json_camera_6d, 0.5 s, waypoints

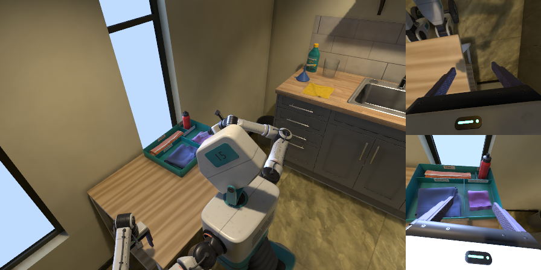R 39 -25 1583, -48 19 86, 73 -45 50, 121. L -280 537 1101, 8 78 62, -66 51 -56, 110. Base. Camera 1132, -7 -78 -62
{"right": {"position": [0.039, -0.025, 1.583], "rotation": [-0.485, -0.871, -0.079, 0.734, -0.455, 0.504], "gripper": 0.121}, "left": {"position": [-0.280, 0.537, 1.101], "rotation": [0.752, 0.361, -0.552, -0.655, 0.505, -0.561], "gripper": 0.110}, "base": [0.000, 0.000, 0.000]}

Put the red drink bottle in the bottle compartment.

{"done": true}
